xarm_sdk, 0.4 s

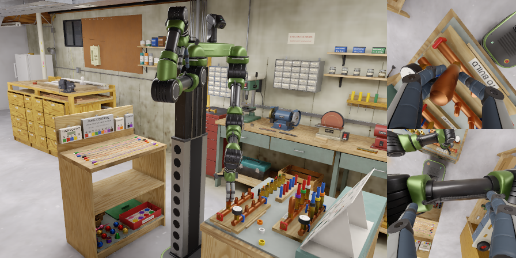R 143 -381 1643, 0 1 -100, 39 -92 0, 126, tips 0 -75 146, 12 74 147, -12 74 147. L 387 -276 986, 16 -19 -97, -65 72 -25, 21, tips 0 20 144, 12 -18 146, -12 -18 146. Base. Camera 1115 -1465 1733, -61 74 -27, 77 64 3
right.set_servo_cartesian([143.4, -381.2, 1642.6, -179.8, -0.2, 22.7])
right.set_gripper_position(850)
right.move_thumb(0.0, -74.9, 145.6)
right.move_index(11.5, 73.6, 146.7)
right.move_middle(-11.5, 73.6, 146.7)
left.set_servo_cartesian([387.5, -276.4, 985.6, -165.4, -0.5, -137.9])
left.set_gripper_position(141)
left.move_thumb(0.0, 20.2, 144.4)
left.move_index(11.5, -17.7, 146.2)
left.move_middle(-11.5, -17.9, 146.5)
base.move(0.0, 0.0, 0.0)

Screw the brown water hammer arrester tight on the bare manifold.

right.set_servo_cartesian([143.4, -380.8, 1642.6, -179.7, -0.2, 22.7])
left.set_servo_cartesian([391.1, -274.6, 986.4, -165.9, -0.2, -197.4])
left.set_gripper_position(43)
left.move_thumb(0.0, -0.9, 136.4)
left.move_index(11.5, -3.2, 140.6)
left.move_middle(-11.5, -1.5, 140.6)
base.move(0.0, -0.1, 0.0)
